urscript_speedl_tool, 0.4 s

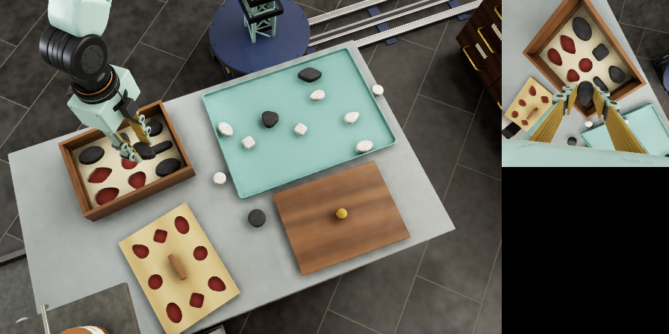R -299 955 390, 8 99 -14, 38 10 92, 43. Camera 1083, -2 94 33, 100 2 0

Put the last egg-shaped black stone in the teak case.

speedl(in_tool([0.070, -0.111, -0.008, 0.04, -0.02, -0.69]), a=5)
rq_move(200)
